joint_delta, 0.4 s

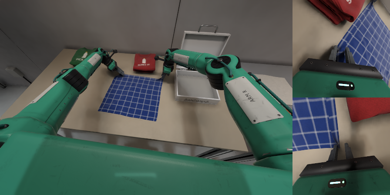R joints 82 -2 -126 32 -54 57 -65, 784 -28 833, 5 18 -98, 100 1 6, 24. L joints 64 21 -54 19 -81 79 -75, 783 295 829, 5 -64 -77, -88 -39 28, 26. Torso joints 692. Base. Head 8 55. Camera 129 12 1472, 56 8 -82, 14 -99 0

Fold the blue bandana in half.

R507502496512495495510503 L505500497497498503495500
